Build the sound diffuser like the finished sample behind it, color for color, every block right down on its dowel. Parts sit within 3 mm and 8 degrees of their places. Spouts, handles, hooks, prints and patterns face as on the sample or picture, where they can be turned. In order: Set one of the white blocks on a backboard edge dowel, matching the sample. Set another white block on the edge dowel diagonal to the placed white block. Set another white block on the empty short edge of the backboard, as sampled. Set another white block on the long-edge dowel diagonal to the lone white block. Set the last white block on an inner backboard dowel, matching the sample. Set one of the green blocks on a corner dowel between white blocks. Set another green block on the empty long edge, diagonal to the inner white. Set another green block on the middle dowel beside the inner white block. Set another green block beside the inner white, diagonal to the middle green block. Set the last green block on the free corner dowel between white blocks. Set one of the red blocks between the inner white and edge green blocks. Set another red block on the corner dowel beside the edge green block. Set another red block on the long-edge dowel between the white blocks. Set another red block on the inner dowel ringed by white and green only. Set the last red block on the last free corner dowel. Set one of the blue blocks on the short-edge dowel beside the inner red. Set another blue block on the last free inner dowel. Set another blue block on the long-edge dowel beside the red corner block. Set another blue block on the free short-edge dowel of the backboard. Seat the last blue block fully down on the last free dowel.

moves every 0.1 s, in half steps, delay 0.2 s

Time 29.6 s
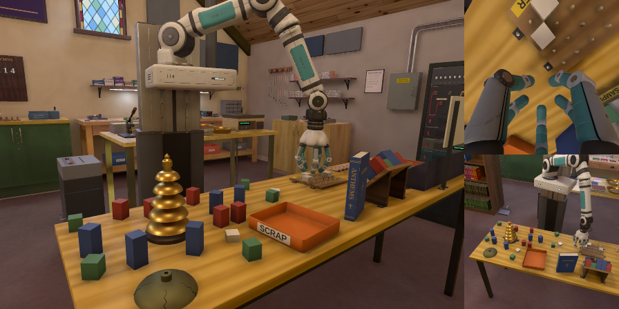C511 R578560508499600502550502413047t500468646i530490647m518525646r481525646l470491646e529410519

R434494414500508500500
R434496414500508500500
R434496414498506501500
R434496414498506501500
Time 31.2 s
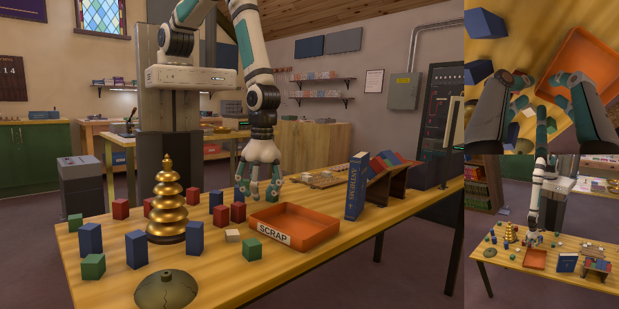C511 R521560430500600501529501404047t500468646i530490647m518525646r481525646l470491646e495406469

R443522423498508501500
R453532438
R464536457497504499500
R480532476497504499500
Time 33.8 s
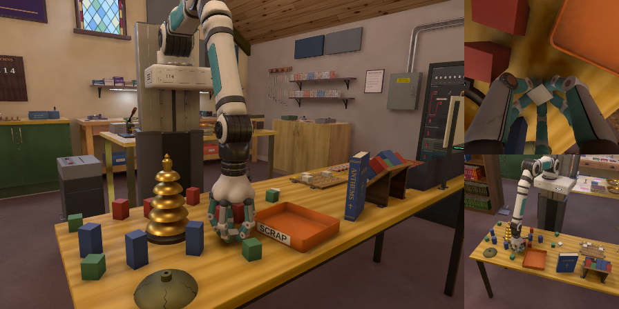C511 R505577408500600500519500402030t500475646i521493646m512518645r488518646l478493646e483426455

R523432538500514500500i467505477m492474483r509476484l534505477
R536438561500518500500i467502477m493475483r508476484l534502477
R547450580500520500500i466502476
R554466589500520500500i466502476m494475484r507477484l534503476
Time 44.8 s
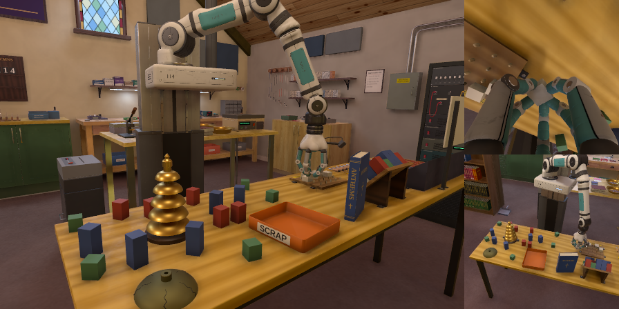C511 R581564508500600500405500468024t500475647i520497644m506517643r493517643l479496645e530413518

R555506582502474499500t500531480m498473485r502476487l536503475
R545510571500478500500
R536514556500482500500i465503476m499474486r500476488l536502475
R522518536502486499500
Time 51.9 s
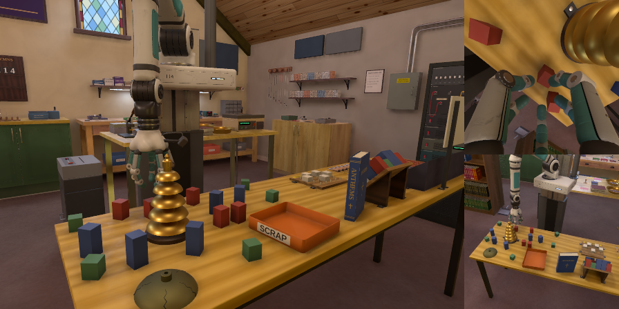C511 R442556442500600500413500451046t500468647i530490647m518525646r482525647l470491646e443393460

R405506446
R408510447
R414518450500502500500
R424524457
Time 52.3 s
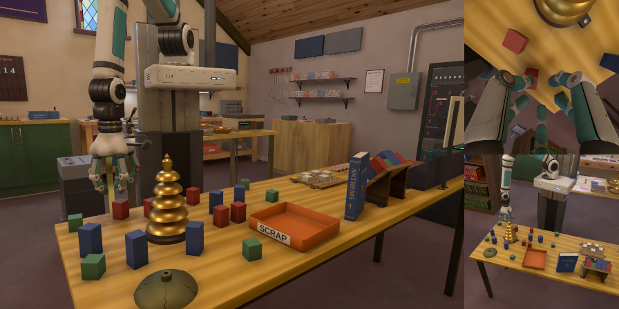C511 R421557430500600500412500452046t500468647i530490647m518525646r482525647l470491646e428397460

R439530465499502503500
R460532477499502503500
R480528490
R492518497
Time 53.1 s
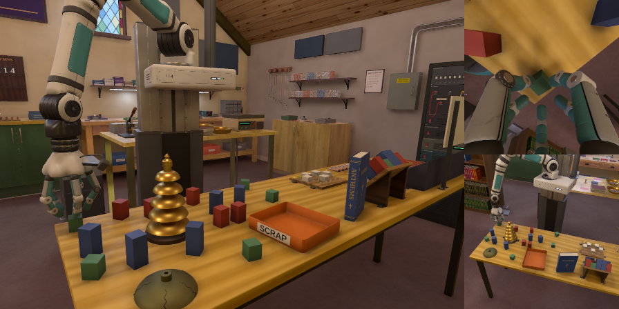C511 R401567418500600500411500454046t500468647i530490647m518525646r482525647l470491646e417411457

hold
hold
R504498503
hold
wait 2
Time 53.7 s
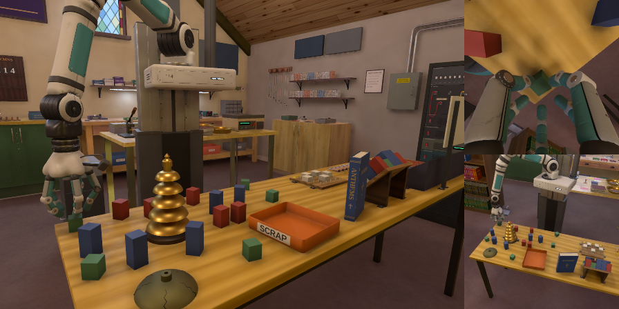C511 R402567418500600500411500454046t500468647i530490647m518525646r482525647l470491646e417411457

R501510502
R501522502500498500500
R502524504
R501518502t500502500i498500500m499499500r501498500l501500500
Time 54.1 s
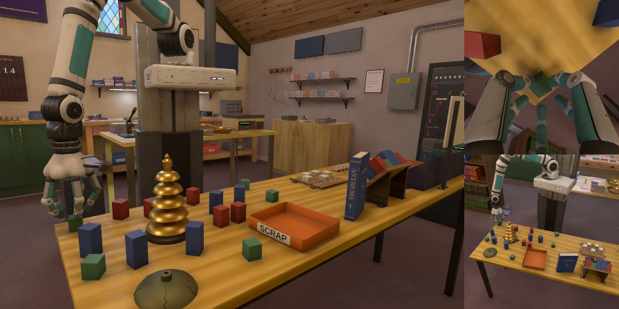C511 R402569418500600500411500454046t500468647i530490647m518525646r482525647l470491646e417412457

R499512503t500506500i495501500m498497500r503496500l504501500
R499504503
R501500502t500506500i495502500m498496500r503496500l504501500
Rt500506500i495502500m497496500r503496500l504501500
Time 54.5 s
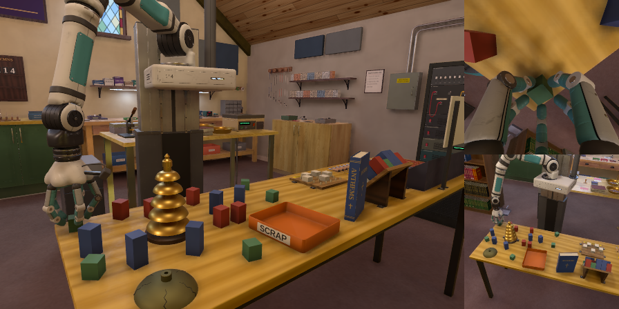C511 R402573418500600500412500453041t500472647i527491647m517524646r483523647l472491646e416416455

Rt500506500i495502500r503496500l504501500
Rt500500499i495502500m500501500r500499499l504501500
Ri497501500m501500500r500500499l505501500
Rt500508497i493502497m496493497r505492496l506502497
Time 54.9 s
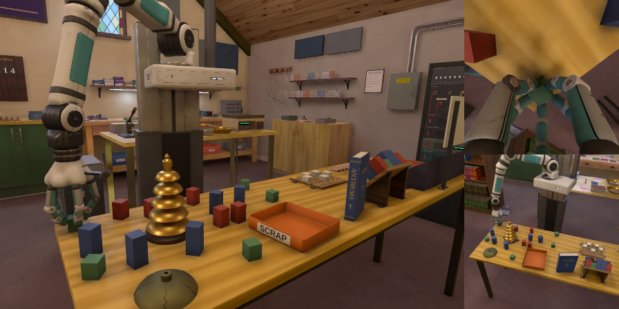C511 R402573418500600500412500453034t500476648i523493647m515522647r486521648l476492647e416416455

R501496502t500519492i480506488m487481489r514480488l519506489
R502478504t500527485i468510477m480471478r521471478l531510478
R503456505t500529481i464511472m480470475r520469474l534510474
R511434510i465511473m485471478r515469477l533510475
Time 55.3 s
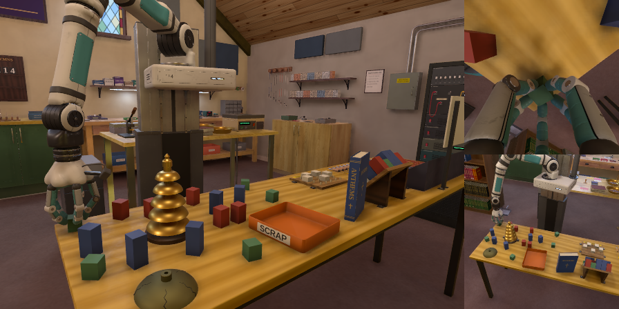C511 R402572418500600500412500453030t500477647i521494647m512520646r489520646l478493646e416416455

R525424519500498500500t500529482m490472481r509470480
R544424532m491471481r508469480l533509476
R564432545500498500500
R577446554m493470481r507468480
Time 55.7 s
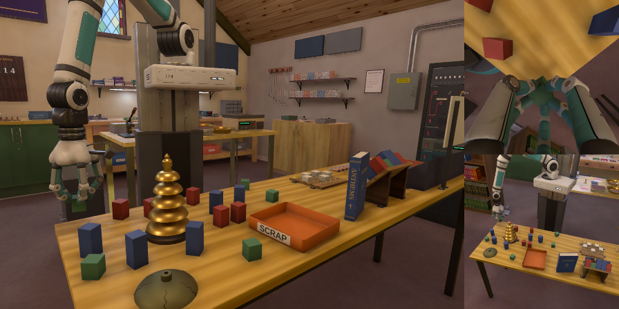C511 R406558421500600500412500452026t500478647i521494646m507519644r494519644l479494645e419404459

R583462558500498500500
R585476561i465511473m494470482r505468480
R587486565501498497500
R588492564501496497500i465511472m496470482r504467480l533510475
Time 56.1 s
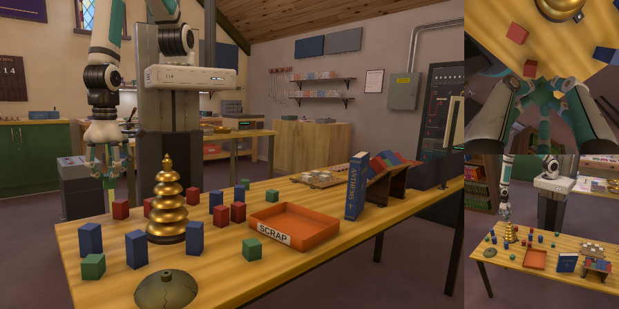C511 R423548433499600499413499451026t500478647i521494646m507519644r494519644l479494645e429390465

R588498564
R588500564500498500500m497469483r503467481
R588500564t500529481m498469482r502467481
R588500562500498500500
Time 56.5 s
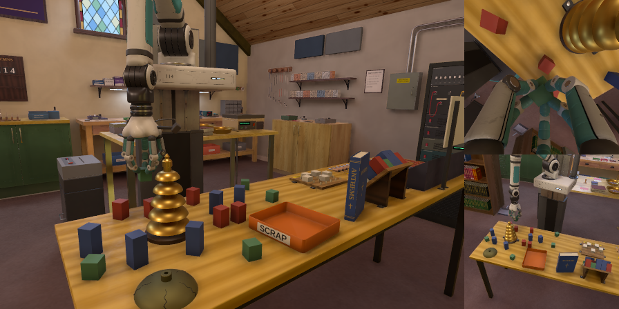C511 R443547447500600500414500449025t500477647i520494646m507519644r494519644l479494645e442385467

R588502562i464512471m499469483r500466481l534510474
R588502562500498500500
R588502562m501468483r499466482l534511474
R589500561502498499500
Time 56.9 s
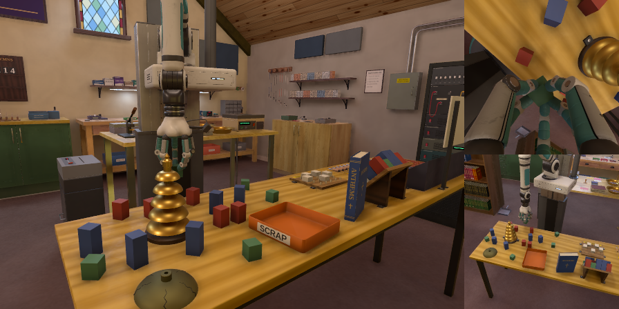C511 R463548460500600499414500448025t500477647i520494646m507519644r493518644l479494645e458384468

R588500560m502468484r497466482
R587502561501498497500
R587504561499498498500t500530481i464513470m504468483l534511473
R588504562500498500500
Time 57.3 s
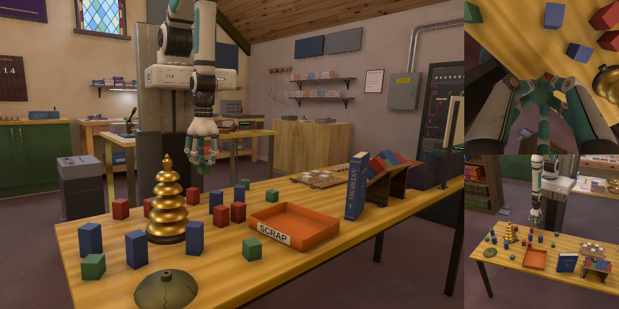C511 R483548474499600500415499447026t500477647i520494646m508518644r493518645l479494645e479384475

R588506562502498499500
R587506561501496497500
R586504559
R587506561
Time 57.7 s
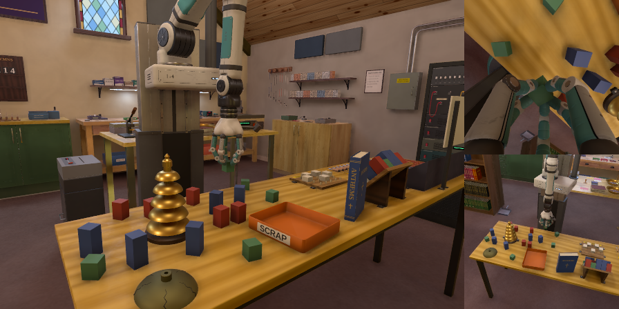C511 R502550488499600500416499445025t500477647i520494646m508518644r493518645l479494645e498385488

R588506560500498500500
R588506560
R589506561500498500500i463511470m504468484r496466483
R588506562499498498500
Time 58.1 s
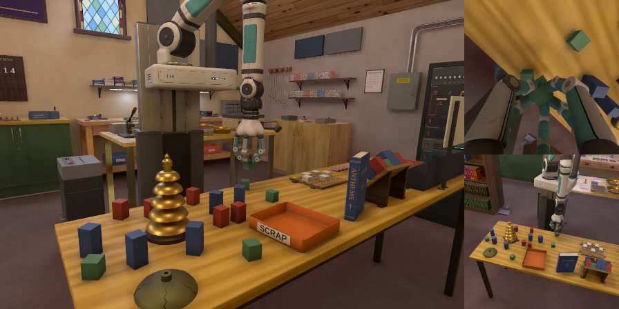C511 R522551501500600500417500444025t500477647i520494646m508518644r493518645l479494645e510387504

R588506562499498498500
R588506562
R588508562502498499500
R585510561
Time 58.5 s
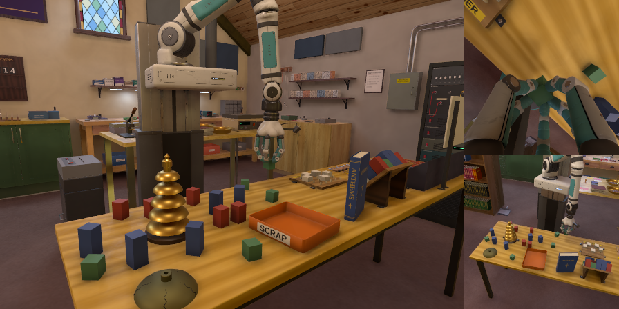C511 R542553515500600499418499443025t500477647i520494646m508518644r493518645l479494645e518391518

R585512561501498497500
R582514560
R578516556500498500500
R566518546t500530480i463510469m505469485r496467483l535510473
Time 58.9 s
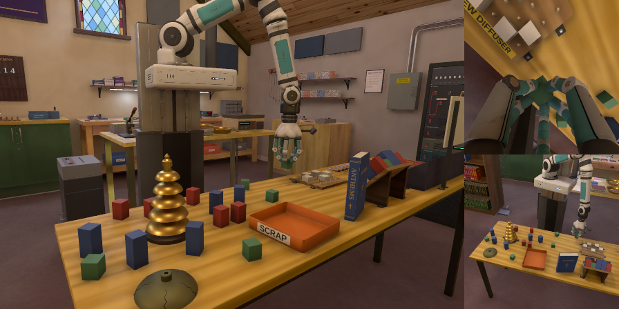C511 R561556528500600500419500441025t500477647i520494646m508518644r493518645l479494645e524397529

R550520536502498499500
R532522525
R518520514
R507510505
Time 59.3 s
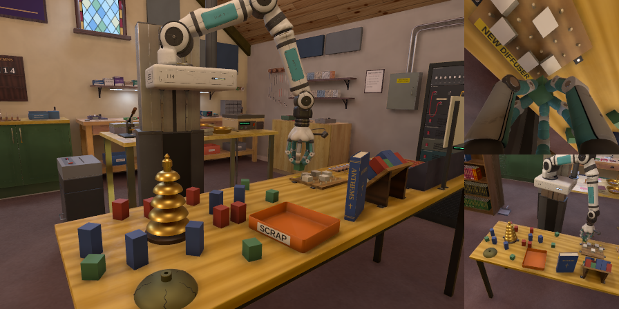C511 R575561538499600500420499440025t500477647i520494646m508518644r493518645l479493645e529406536

hold
hold
hold
Rt500531480m505470485r496468484
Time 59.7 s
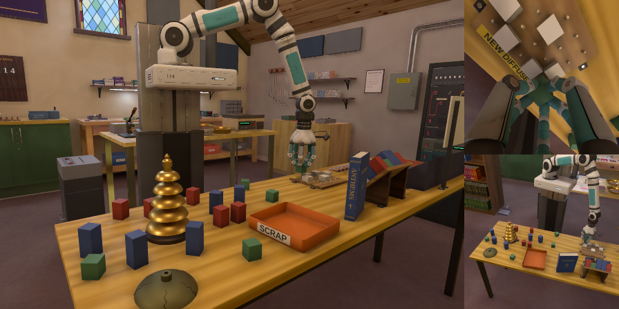C511 R577563539500600500420500440025t500477647i520494646m508518644r493518645l479493645e530410537

hold
R495498498
hold
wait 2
R498502501499498498500i462509469m505470486
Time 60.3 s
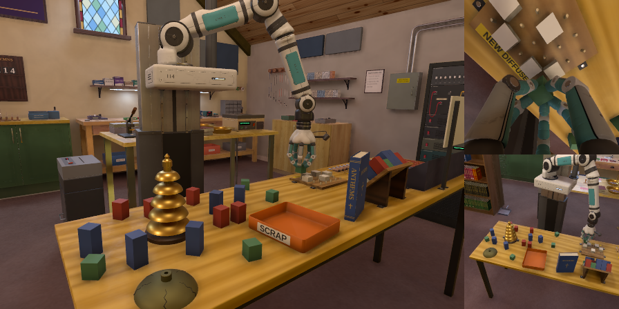C511 R576563539500600500420500440026t500477647i520494646m508518644r493518645l479493645e530409537

R500508500
R498510501501500497500
R500510500501500497500
R500510500i463509470r495469485l536510472
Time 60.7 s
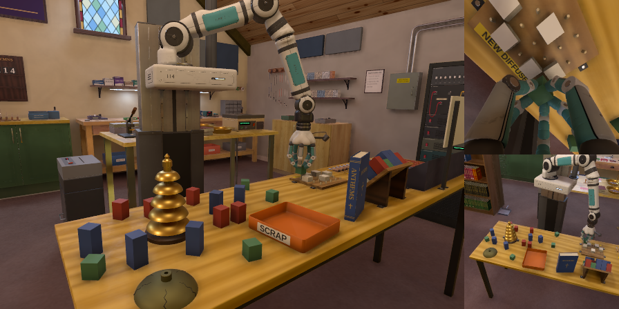C511 R577565539501600500420500440025t500477647i520494646m508518644r493518645l479493645e530410537

R502510499
R500514500
R498516501
R498518501
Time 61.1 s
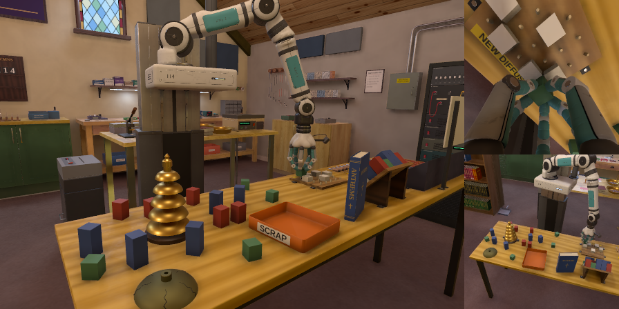C511 R577567539501600500420501440026t500477647i520494646m508518644r493518645l479493645e531412537

R496522500
R496530500
R496534500t500531479i463508470m505471487l535509473
Rt500529482i466510475m485472478r515471476l532510476
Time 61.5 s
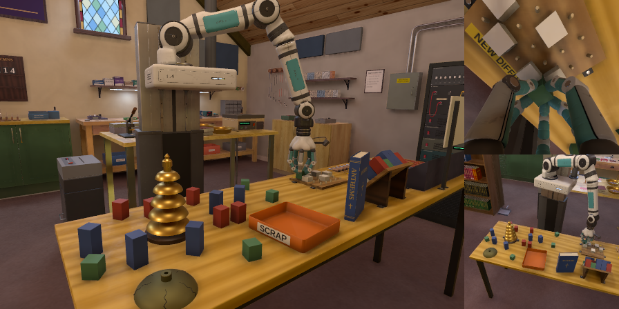C511 R577570539502600500420501440026t500477647i520494646m508518644r493518645l479493645e532415537

hold
R496526500
hold
Rt500522488i473507483m489478485r512477484l526507484
R496518500t500508497i490503496m496492496r504491496l510503496
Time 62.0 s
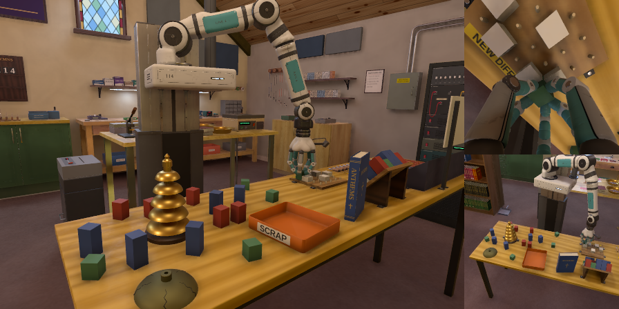C511 R577571539502600500420502440026t500478646i520495645m506519644r495519644l479495645e532416537

R497512499t500499500i500500501m500500501r500499500l500500501
R497506499i500499500m501500500r499500500l500499500
R497500499t500499500i500499500l500499500
R497498499t500499500i500499499m501499499r500500499l500499499
R498496501t500497500i502498499m501501499r499501499l498498499
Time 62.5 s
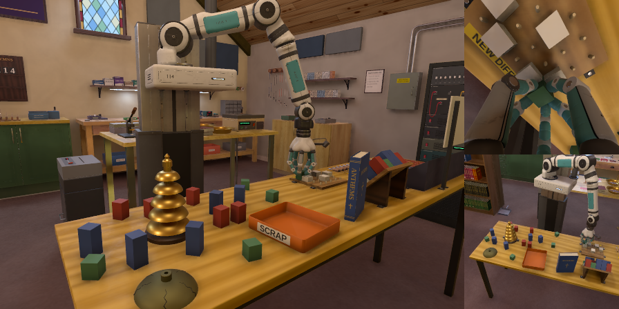C511 R577571539502600500420501440030t500477646i522496646m507522645r493521645l477495646e532416537

R498494501t500494500i505496500m505503500r494503500l495497500
R500490500t500494500i506495500m508504501r492504501l494496500
R498474501498500501500t500497500i505497501m509503502r491502502l496497501
R496458495499500503500i502499501m505501502l499499501
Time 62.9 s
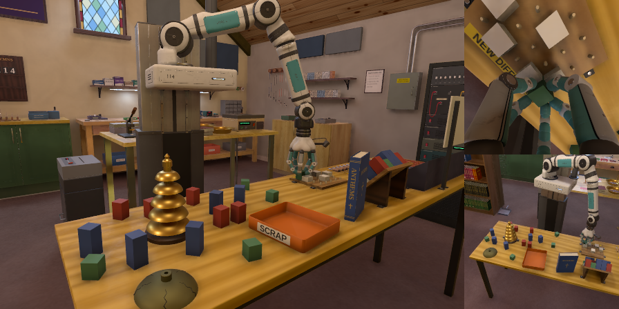C511 R577570539501600500420501440036t500472646i525493646m510523644r490523645l474493645e532416537

R492452473501502502500m502499501
R488458443500506500500t500498500i502499500m502501500r497501500l499500500
R483468417500508500500r498501500l499500500
R480476403501508502500
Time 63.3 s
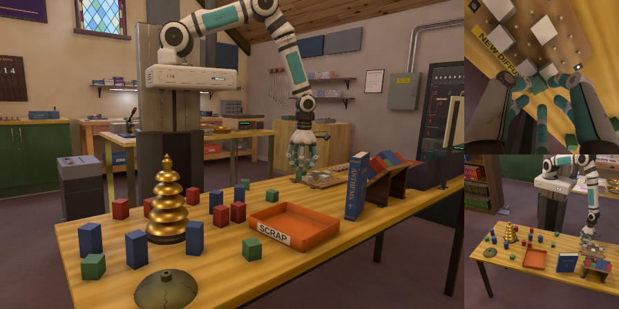C511 R577562535501600500420500440044t500470646i528491647m517525646r483524646l471491646e530409535

R479482395500508500500
R479486395498508501500
R479488395498508501500
R479488395500508500500
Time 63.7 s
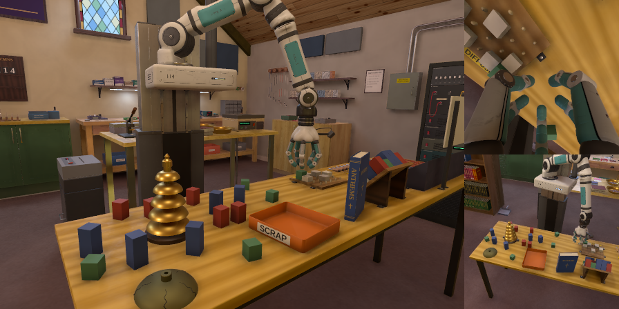C511 R572557513500600500416501446047t500468647i530490646m518526646r482525646l471491646e527404522

R477488396500508500500
R476490394498508501500
R474492395497508499500
R470492397499508498500
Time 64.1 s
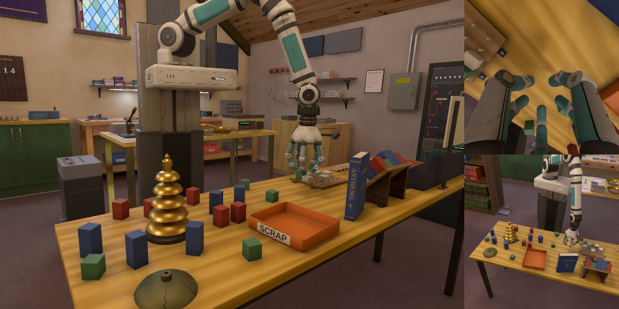C511 R568555490500600501413500451047t500468647i530490646m519526646r482525646l471491646e522403508

R467490398500508500500
R463492400498508501500
R460492402498508501500
R455492402498508501500
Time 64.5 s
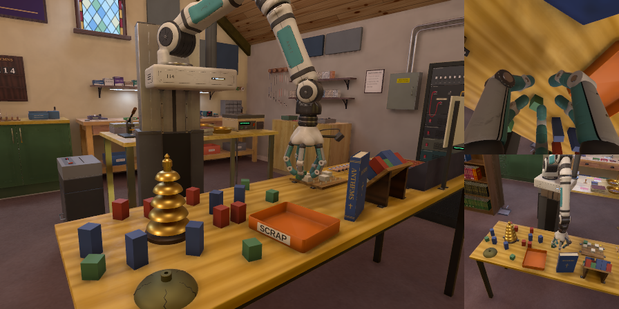C511 R561554466500600501410500456047t500468647i530490646m519526646r482525646l471491646e517403495

R450492404500508500500
R447492408500508500500
R442492410498508501500
R438494412498508501500
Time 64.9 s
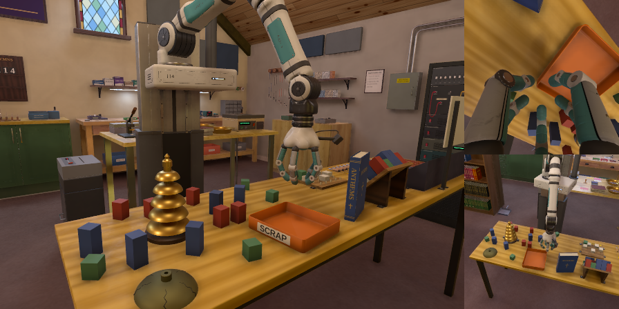C511 R551552445500600501407500462047t500468647i530490646m519526646r482525646l471491646e509404483

R433494415499508498500
R430494418499508498500
R423494424498510501500
R420494425498510501500
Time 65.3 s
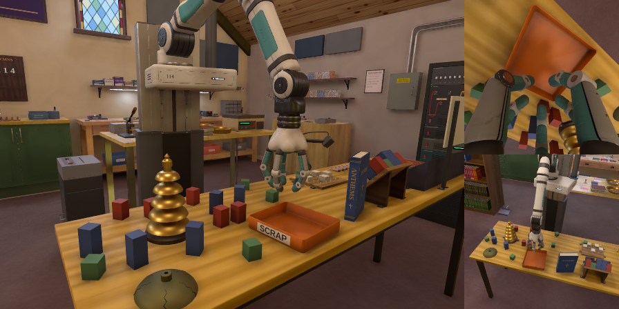C511 R537551425501600500405501468047t500468647i530490646m519526646r482525646l471491646e500406473

R417494429500508500500
R414496432500508500500
R411496439498508501500
R408496442498508501500
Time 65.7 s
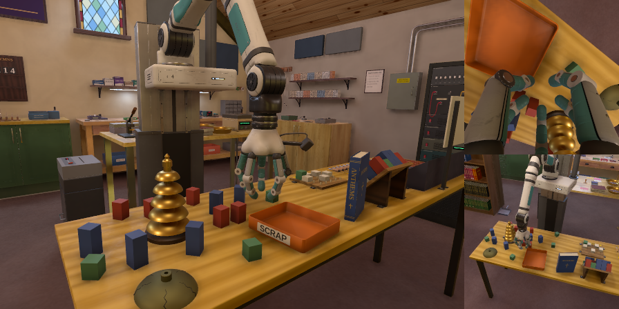C511 R520551409501600500403501475047t500468647i530490646m519526646r482525646l471491646e489407464

R407494445500508500500
R404496448500508500500
R402498454498508501500
R400498457498508501500
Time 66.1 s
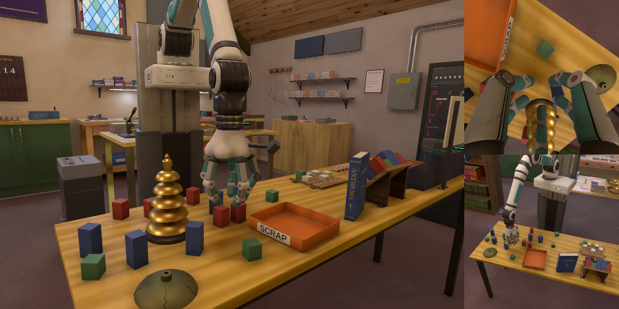C511 R499550396501600500402501481047t500468647i530490646m519526646r482525646l471491646e478409458

R399498460500508500500
R399500460500508500500
R399504460500508500500
R400506462498508501500
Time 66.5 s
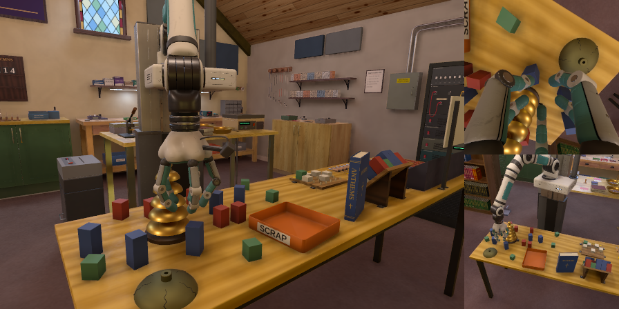C511 R477550386501600500401501487047t500468647i530490646m519526646r482525646l471491646e465410453

R400512463499508503500
R402518463501508502500
R408528464500508500500
R416536469498508501500
